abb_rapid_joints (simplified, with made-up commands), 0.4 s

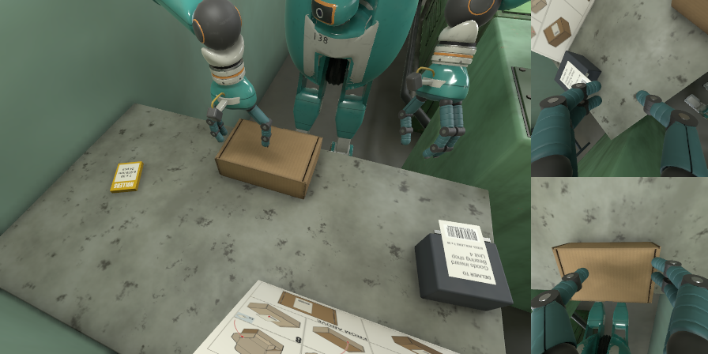R joints 95 50 -74 84 -86 85 -36, 543 -134 957, 4 6 -100, 0 -100 -6, 89, tips 0 -53 146, 12 52 147, -12 54 147. L joints 127 75 -120 128 -112 54 -57, 477 224 975, 47 2 -88, -70 -60 -39, 49, tips 0 33 145, 12 -33 146, -12 -33 146. Torso joints 467. Base. Camera 909 68 1378, -53 -23 -81, -32 94 -5
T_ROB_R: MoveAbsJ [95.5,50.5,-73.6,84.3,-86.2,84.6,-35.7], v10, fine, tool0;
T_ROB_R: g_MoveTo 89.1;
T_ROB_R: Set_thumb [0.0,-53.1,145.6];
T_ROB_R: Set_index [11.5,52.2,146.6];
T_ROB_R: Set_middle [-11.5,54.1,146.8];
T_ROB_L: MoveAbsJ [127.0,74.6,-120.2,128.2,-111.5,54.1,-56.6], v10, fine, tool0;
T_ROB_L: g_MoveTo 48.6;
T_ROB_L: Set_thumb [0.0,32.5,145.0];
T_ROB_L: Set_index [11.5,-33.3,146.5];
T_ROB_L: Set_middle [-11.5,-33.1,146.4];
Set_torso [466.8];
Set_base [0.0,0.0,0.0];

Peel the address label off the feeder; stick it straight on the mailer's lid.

T_ROB_R: MoveAbsJ [95.4,52.3,-72.3,85.9,-84.4,84.9,-35.8], v30, fine, tool0;
T_ROB_R: g_MoveTo 75.7;
T_ROB_R: Set_thumb [0.0,-47.2,145.6];
T_ROB_R: Set_index [11.5,44.3,146.6];
T_ROB_R: Set_middle [-11.5,47.1,146.8];
T_ROB_L: MoveAbsJ [122.0,83.4,-124.1,129.2,-131.2,52.2,-73.6], v200, fine, tool0;
T_ROB_L: g_MoveTo 34.5;
T_ROB_L: Set_thumb [0.0,22.7,143.7];
T_ROB_L: Set_index [11.5,-24.8,145.2];
T_ROB_L: Set_middle [-11.5,-24.7,145.0];
Set_torso [465.9];
Set_base [-0.1,0.0,0.0];
